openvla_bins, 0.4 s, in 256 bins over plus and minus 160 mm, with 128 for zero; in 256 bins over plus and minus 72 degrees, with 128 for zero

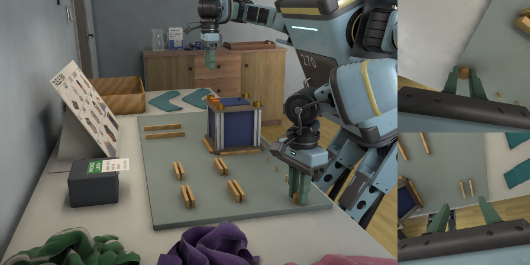R 44 -259 1449, 2 95 32, -20 -31 93, 60. L 226 141 854, 2 95 32, -44 -28 85, 22. Base. Camera 449, -2 -95 -32

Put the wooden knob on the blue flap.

128 128 128 128 128 128 140 125 94 128 128 128 128 22 128 128 128
